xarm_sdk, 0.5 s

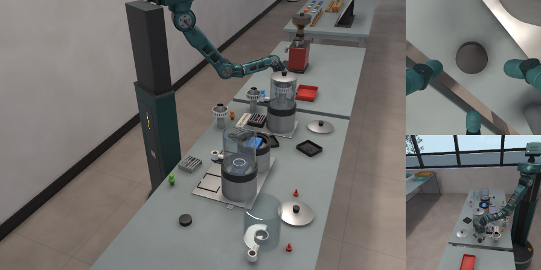R 556 -224 82, -2 0 -100, -73 68 1, 76, tips 0 -46 152, 40 23 152, -40 23 152. Base. Camera -788 -1467 1008, 45 71 -54, 82 -57 -5
arm.set_servo_cartesian([556.1, -224.4, 81.8, 179.3, -0.7, -132.9])
arm.set_gripper_position(435)
arm.move_thumb(0.0, -46.1, 152.2)
arm.move_index(40.0, 23.1, 152.5)
arm.move_middle(-39.7, 22.9, 152.5)
base.move(0.0, 0.0, 0.0)

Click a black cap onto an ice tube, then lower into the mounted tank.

arm.set_servo_cartesian([555.8, -234.5, 52.2, 180.1, 0.0, -133.2])
arm.set_gripper_position(439)
arm.move_thumb(0.0, -46.4, 152.2)
arm.move_index(40.4, 23.5, 152.5)
arm.move_middle(-40.1, 23.3, 152.5)
